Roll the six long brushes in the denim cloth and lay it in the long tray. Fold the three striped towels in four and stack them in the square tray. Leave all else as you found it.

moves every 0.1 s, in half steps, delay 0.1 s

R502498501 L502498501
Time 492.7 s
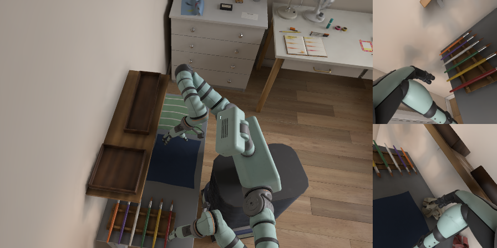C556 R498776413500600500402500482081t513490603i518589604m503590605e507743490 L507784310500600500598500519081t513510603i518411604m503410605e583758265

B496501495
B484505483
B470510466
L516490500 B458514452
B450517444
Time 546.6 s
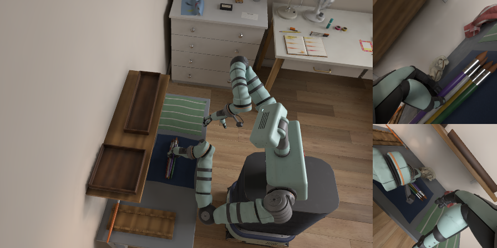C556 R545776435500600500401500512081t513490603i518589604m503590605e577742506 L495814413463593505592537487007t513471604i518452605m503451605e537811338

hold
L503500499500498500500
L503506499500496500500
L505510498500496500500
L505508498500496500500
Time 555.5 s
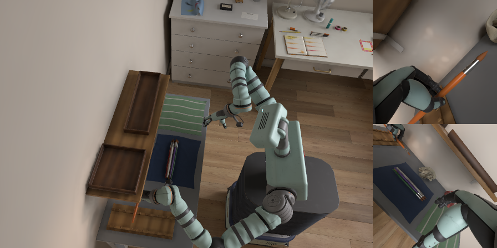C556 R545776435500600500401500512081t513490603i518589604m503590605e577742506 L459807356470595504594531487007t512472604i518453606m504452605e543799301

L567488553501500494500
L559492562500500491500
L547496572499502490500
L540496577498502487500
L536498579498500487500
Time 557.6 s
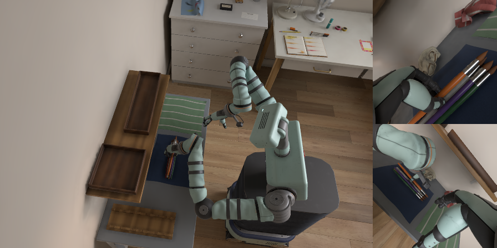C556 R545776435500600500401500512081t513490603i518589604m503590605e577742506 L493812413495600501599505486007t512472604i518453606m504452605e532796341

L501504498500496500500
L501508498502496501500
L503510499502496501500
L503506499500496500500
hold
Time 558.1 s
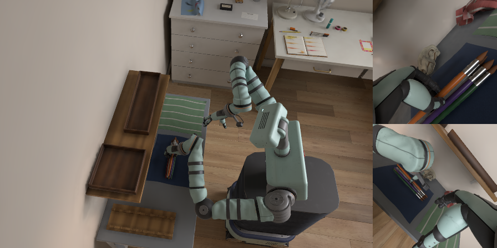C556 R545776435500600500401500512081t513490603i518589604m503590605e577742506 L493815413494600501599506489007t512472604i518453606m504452605e532798341

Lt503488497m500503499
hold
hold
hold
L502496497
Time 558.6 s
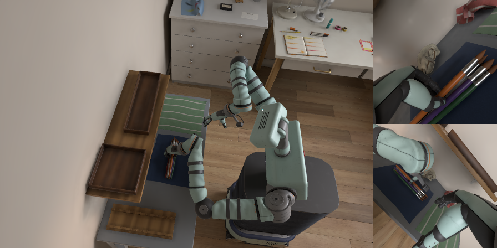C556 R545776435500600500401500512081t513490603i518589604m503590605e577742506 L493815413495600501599506490007t513472605i518453606m504452605e532798341

hold
L502496497
hold
Lt501488496
hold
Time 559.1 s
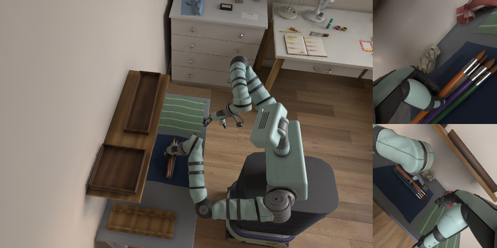C556 R545776435500600500401500512081t513490603i518589604m503590605e577742506 L493815413495600501599506490007t513472605i518453606m504452605e532798341

Lt500491497i500506498m500502499
Lt500497499i500502499m500501499
Lt500501500i500499500m500499500
Lt501501500i500498500m500499500
Lt501502500i500498500m500498500
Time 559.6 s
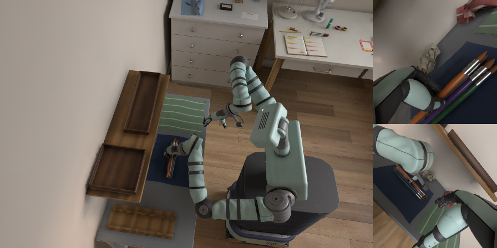C556 R545776435500600500401500512081t513490603i518589604m503590605e577742506 L493815413495600501599506490009t512473605i518451606m504451605e532798341

Lt501502500i500498500m500497500
Lt500505500i500493500m500494500
Lt500506500i500492500m500493500
Lt500504499
hold
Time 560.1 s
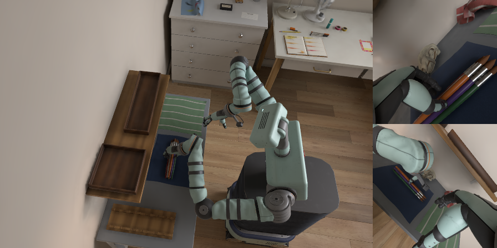C556 R545776435500600500401500512081t513490603i518589604m503590605e577742506 L493815413495600501599506490021t513478605i518444606m503444605e532798341

hold
hold
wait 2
L504484497
L502470497500502500500
L493458487500506500500
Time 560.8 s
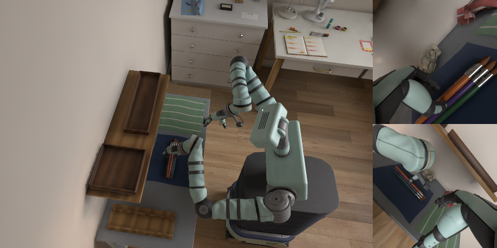C556 R545776435500600500401500512081t513490603i518589604m503590605e577742506 L493813413494600501599506490024t513479604i518442606m503443605e532797341

L484456475498506499500
L472470464499504497500
L462488454
L456496448499500497500
L455500450500500496500
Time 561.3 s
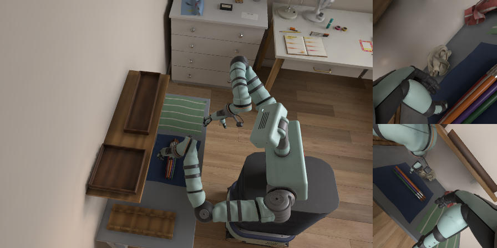C556 R545776435500600500401500512081t513490603i518589604m503590605e577742506 L485807404496600500599504486024t513479604i518442606m503443605e531793336

L458500452
L460500453499498497500
L468500462
L480498475500500500500
L492498486
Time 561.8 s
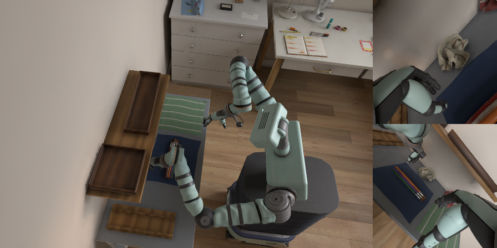C556 R545776435500600500401500512081t513490603i518589604m503590605e577742506 L475807393500600500599500487024t513479604i518442606m503443605e532793330

L500496496500500500500
L503496499
hold
hold
R504498497498500499500
R506502494495500497500
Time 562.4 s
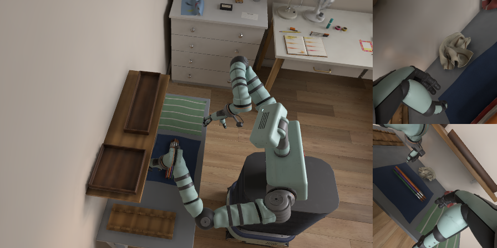C556 R545776435500600500401500512081t513490603i518589604m503590605e577742506 L474808391500600500599500487024t513479604i518442606m503443605e532793329

R509506489490502492500e496508503
R512510482484504487500e496508503
R519512474478504481500e495512504
R525516468472506476500e494516506
R530516462466508470500e493520505
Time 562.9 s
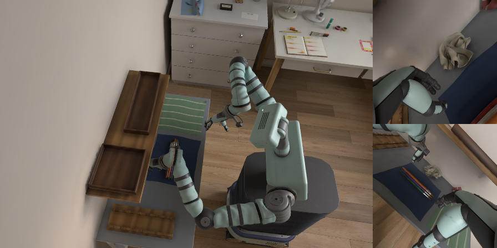C556 R548779431510599488402511513081t513490603i518589604m503590605e577744506 L474808392500600500599500486024t513479604i518442606m503443605e532793329

R538512457460512464500e494522506
R543504451455518457500e495524509
R547496444448522449500e497526510
R549484440444528439500e498530512
R548468438443534430500e496530511
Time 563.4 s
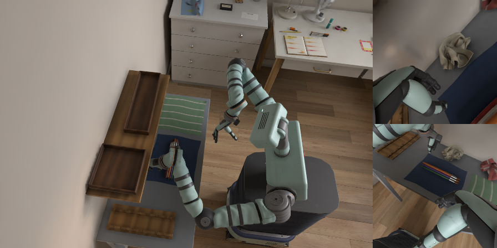C556 R559781417538577449415551514081t513490603i518589604m503590605e575749508 L474808392500600500599500486024t513479604i518442606m503443605e532793329

R543452439443542418500e498532512
R532434442442548406500e496534511
R514420450443552393500e496540511
R492408461444554382500e500536512
R465408476448554371500e503538515
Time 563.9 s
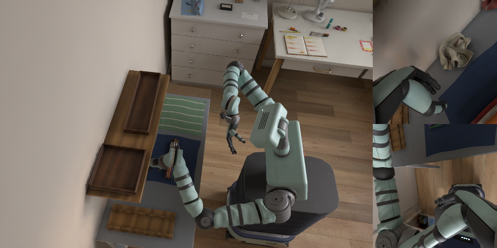C556 R568764400539501408484598494081t513490603i518589604m503590605e575756511 L474807392500600500599500486024t513479604i518442606m503443605e532793329

R439412491451554361500
R414424507453554353500
R393446523452550348500
R380470534451548345500
R381490537454548349500
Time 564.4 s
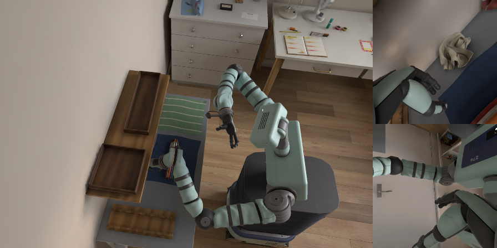C556 R543742401445465424574522436081t513490603i518589604m503590605e576767515 L474808392500600500599500486024t513479604i518442606m503443605e532793329

R397506532458548362500
R416522531462550374500
R433538534466550380500
R450554536468552389500
R469564540470554397500
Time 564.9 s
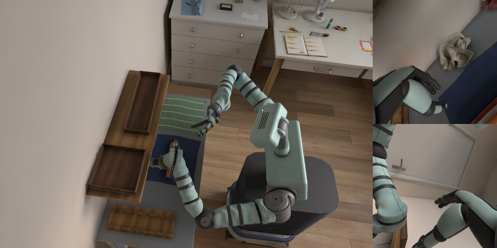C556 R518748411416533457514437424081t513490603i518589604m503590605e576766514 L474807392500600500599500486024t513479604i518442606m503443605e532793329

R486568542475556404500
R503566545481556414500e493484492
R516562545487556424500e492490493
R523554545491554433500e489490487
R530544544497552443500e492484489
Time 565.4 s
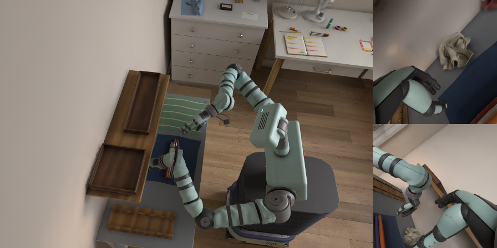C556 R517771425458589480421453460081t513490603i518589604m503590605e574761512 L474807392500600500599500486024t513479604i518442606m503443605e532793329

R535538544502548451500e493488492
R534528542506542460500e491492491
R532520538509536468500e491492488
R530512533509532475500e491494491
R526506528510528483500e493492492
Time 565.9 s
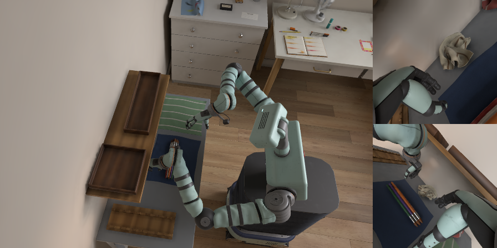C556 R525780436488599491401487493081t513490603i518589604m503590605e574758511 L474808392500600500599500486024t513479604i518442606m503443605e532793329

R521502523510522487500e493494492 L503496499
R518500517508516490500e495498497
R514500512507510492500e494500494
R507498508505506496500
R505494503501504498500
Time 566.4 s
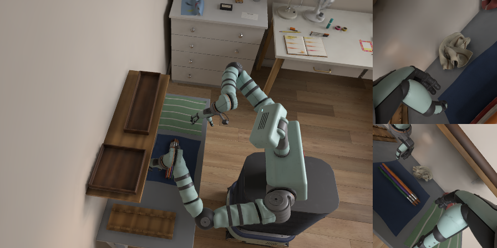C556 R531782442499600499401499512081t513490603i518589604m503590605e573757510 L474808392500600500599500486024t513479604i518442606m503443605e532793329

hold
hold
hold
hold
hold
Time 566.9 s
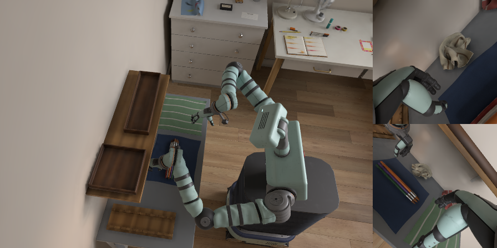C556 R531782443500600500401500514081t513490603i518589604m503590605e574756510 L474808392500600500599500486024t513479604i518442606m503443605e532793329

R504496497
R505494498
hold
hold
R490502497t500501501i500499501m500498500 L503498499t499502500i500498499m500498500
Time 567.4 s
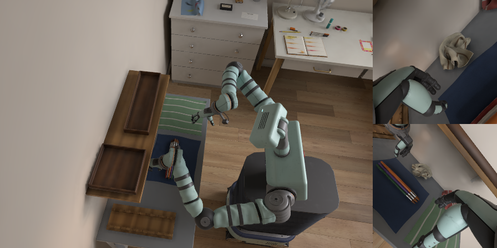C556 R531782443500600500401500514081t513490603i518589604m503590605e574756510 L474807392500600500599500486024t513479604i518442606m503443605e532793329

R480510496502500501500t500507501i500493501m500493500
R466518495t500511501i500488501m500488500 L500500500i500498500m500498500
R456524494501500503500t500514501i500489500m500488500 L500500500
R449528492500500504500t500513500m500488500 L502502501
R447528493t500512500i500493499m500488500e469550483 L502502501501500503500
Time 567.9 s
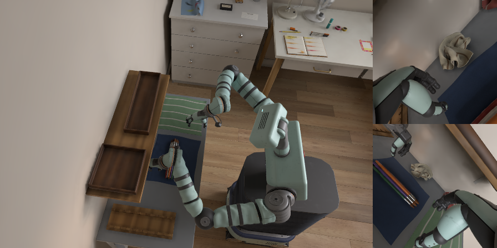C556 R522787442499600500401499514062t513502605i518576606m503578605e570760508 L473808392500600500599500487028t512481604i518440605m503440605e532793329

R447528493500500504500t500512500i500489500m500488500 L502500501
R447530493t500512500i500488500m500488500 L500500500
R448528494502500505500t500504500i500489500m500495500 L502502501
R446528495t500503500i500495500m500495500 L502502501
R447528493t500499500i500499500m500499500 L500502500
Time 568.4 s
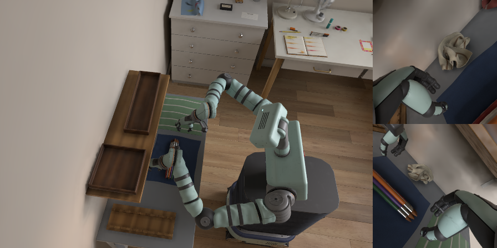C556 R507795440497600501401497514034t513516605i518562605m504563605e563771503 L473810393499600500599501486028t512481604i518440605m503440605e532794329

R447528493500500504500t500510498i500494499m500496499 L500502500499500502500
R447528496t500501500i500499500m500498500 L499504502501500503500
R447528496t500507499i500495499m500497499 L498506503501500503500
R446528495t500498500i500502500m500500501 L496506503501500503500
R446528495t500499500 L496506503501500503500
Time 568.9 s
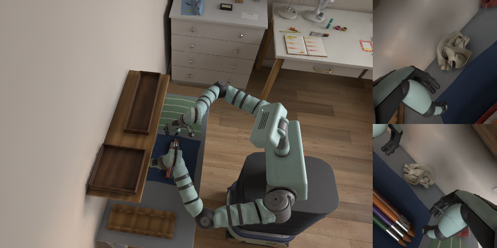C556 R490805439496600501401495514025t513521604i518558605m504559605e556781495 L472812393497600501599503486028t512481604i518440605m503440605e532796330

R447530496 L498508503501500503500
R451532498 L498512503500500504500
R464538498 L499520502
R479544497 L500526500
R492540498m500500499 L502526501
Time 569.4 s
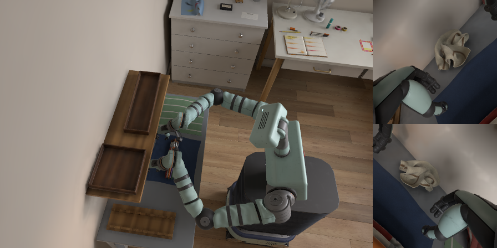C556 R479815439495600501401495514028t513519604i518560605m504560606e553787490 L470816394495600500599505486028t512481604i518440605m503440605e533798330

R500526500 L502518501
R503512499 L503506499
hold
hold
L503498499
hold
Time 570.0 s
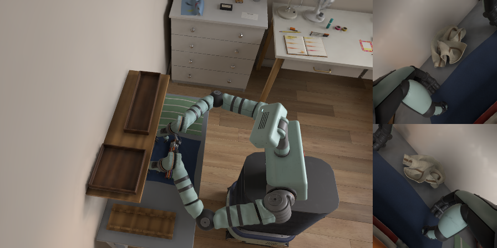C556 R478820438495600501401495514028t513519604i518560605m504560605e554791489 L470820394495600500599505486028t512481604i518440605m503440605e534800330

hold
hold
R503498499 L503498499
R503502499 L503500499
R503504499 L503502499
R503504499 L503504499
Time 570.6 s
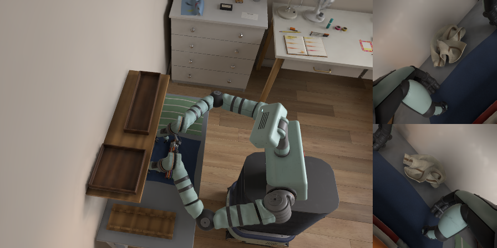C556 R478821439495600501401495514028t513519604i518560605m504560605e554791489 L470821394495600500599505486028t512481604i518440605m503440605e534801330

R503504499 L502504501
L500504500
R500504500t500502500i500499500 Lt501501501
Rt501507499i500495499m500498499
Rt501512498i500492499m500496499
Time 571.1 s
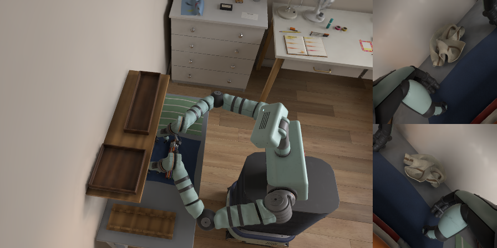C556 R478821438495600501401495514027t513520604i518560605m504560605e554791489 L470821394495600501599505486028t512481604i518440605m503440605e534801330

hold
R500504500t500505499i500497499
Rt500500501i500500501
Rt500497502i500502501m500499501 Lt502501501
Rt499496502m500500501
Rm500499501
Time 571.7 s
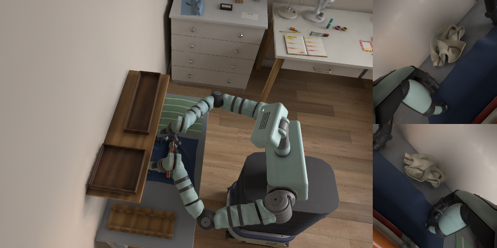C556 R478821439495600501401495514012t514530603i518554605m504556605e554792489 L470821394495600501599505486028t512481605i518440605m503440605e534801330

Lt502502500
Rt499494501i500501500m500500501
Rt499491501i500504500m500503500
Rt499489501i500506500m500505500
Rt499489502m500506500
Rt500488502m500504500
Rt500488502
Rt500488501
